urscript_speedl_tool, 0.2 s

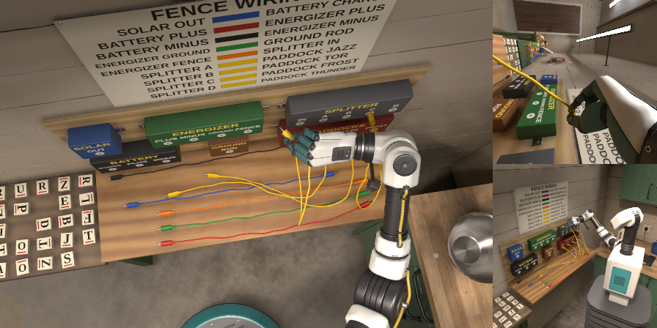R 102 938 321, -70 45 56, -72 -42 -56, 1, tips 14 36 124, 16 60 126, 6 45 63, -11 43 56, -22 42 51. Base. Camera 1293, 0 96 27, 100 0 0

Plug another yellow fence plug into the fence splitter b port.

speedl(in_tool([-0.040, -0.157, -0.127, 0.21, -0.13, 0.55]), a=5)
rq_move(255)
set_thumb([0.000, 0.000, 0.000])
set_index([0.000, 0.000, 0.000])
set_middle([0.000, 0.000, 0.000])
set_ring([0.000, 0.000, 0.000])
set_little([0.000, 0.000, 0.000])
set_base([0.000, 0.000, 0.00])
